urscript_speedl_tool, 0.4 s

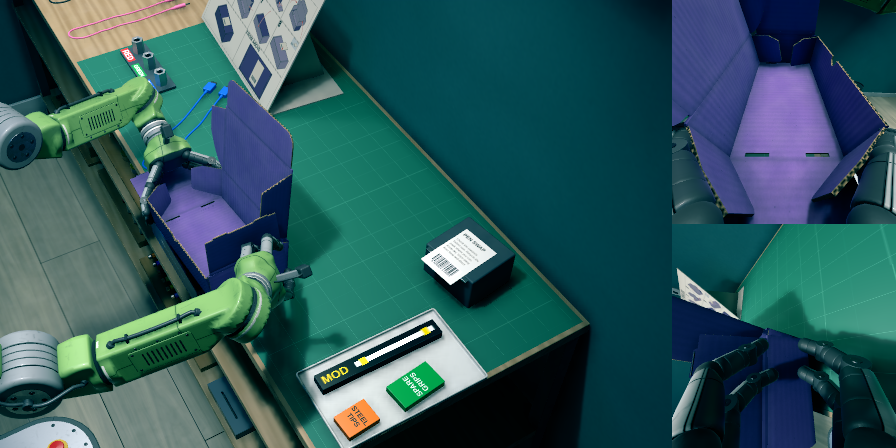R -105 1128 949, 13 56 82, 33 75 -57, 32, tips 19 -24 146, 18 24 146, -18 24 146, -18 -15 143. L -277 1200 1166, 48 35 -80, -86 0 -51, 126, tips 18 92 135, 18 -91 136, -18 -88 138, -18 87 138. Base. Camera 2033, 0 73 68, 100 0 0

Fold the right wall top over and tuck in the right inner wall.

speedl(in_tool([-0.022, 0.005, 0.036, -0.36, 0.18, -0.26]), a=5) # right
rq_move(190) # right
set_thumb([0.000, 0.000, 0.000]) # right
set_index([0.000, 0.000, 0.000]) # right
set_middle([0.000, 0.000, 0.000]) # right
set_ring([0.000, -0.019, 0.004]) # right
speedl(in_tool([0.000, 0.000, 0.000, 0.00, 0.00, 0.00]), a=5) # left
rq_move(0) # left
set_thumb([0.000, -0.006, 0.002]) # left
set_index([0.000, 0.015, 0.007]) # left
set_middle([0.000, 0.015, 0.007]) # left
set_ring([0.000, -0.018, 0.010]) # left
set_base([0.000, 0.000, 0.000])
